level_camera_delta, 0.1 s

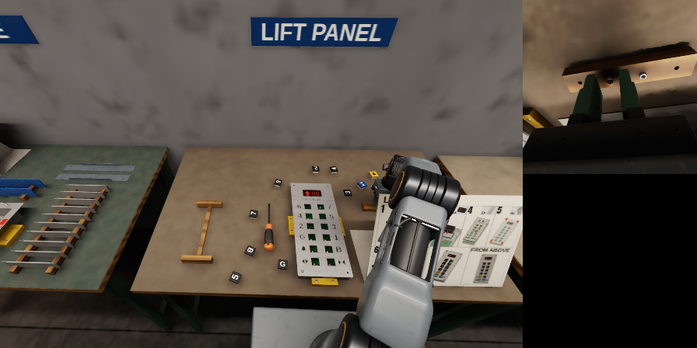R 463 714 543, 0 100 0, 100 0 -3, 24. Base. Camera 758, 0 72 70, 100 0 0

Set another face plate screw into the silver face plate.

R500509500500501500500 B500500500
